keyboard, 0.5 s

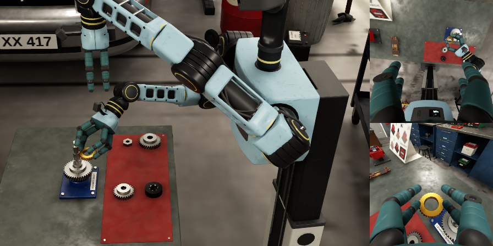R -271 1067 1311, -51 50 -70, -81 0 59, 36, tips 19 -26 131, 19 26 131, -19 30 132, -19 -30 131. L -199 721 1190, 0 100 0, -16 0 99, 112, tips 19 66 131, 19 -66 131, -19 -66 131, -19 66 131. Base. Camera 1278, 2 59 81, 100 -3 0

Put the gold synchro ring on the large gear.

R> a39 r8 w52 middle 0 -4 -2 ring 0 3 -2
